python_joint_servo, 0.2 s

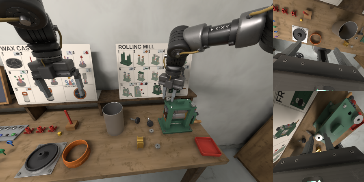R joints 136 17 -134 90 -63 43 -165, 560 -217 192, 0 -1 -100, -63 -78 0, 34. L joints 148 21 -126 97 -76 51 154, 486 227 293, 0 0 -100, 0 -100 0, 110. Torso joints 599. Base. Camera 139 -8 498, 85 -8 -52, -10 -100 0
right.servo_j([2.368, 0.292, -2.331, 1.574, -1.100, 0.751, -2.871])
right.gripper.move(0.034)
left.servo_j([2.588, 0.374, -2.205, 1.690, -1.321, 0.893, 2.691])
left.gripper.move(0.110)
torso.move(0.599)
base.move(0.000, 0.000, 0.000)

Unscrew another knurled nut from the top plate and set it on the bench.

right.servo_j([2.330, 0.313, -2.261, 1.559, -1.181, 0.718, -2.473])
base.move(0.000, 0.000, -0.001)
